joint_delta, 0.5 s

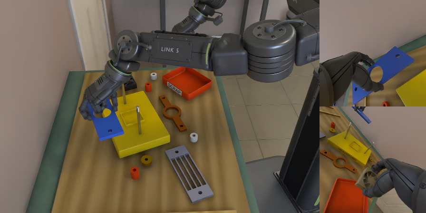R joints 96 57 -128 137 27 -68 100, 413 -189 170, 0 0 -100, 100 -1 0, 49, tips 13 9 105, 20 70 105, 6 70 105, -9 35 47, -18 35 43. L joints 80 10 -91 52 52 -60 61, 708 67 197, 0 0 -100, -99 -14 0, 54, tips 13 -5 105, 20 -72 105, 6 -72 105, -9 -36 47, -18 -35 43. Torso joints 833. Base. Camera 699 706 757, -16 -73 -66, -97 24 -3

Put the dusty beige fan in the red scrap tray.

R286497529423324498573485t501517498i499492500m500493499r500500500l500500500 L501501500502500499500485t504459490i498523496m500519495r500501500l500500500 B500500500
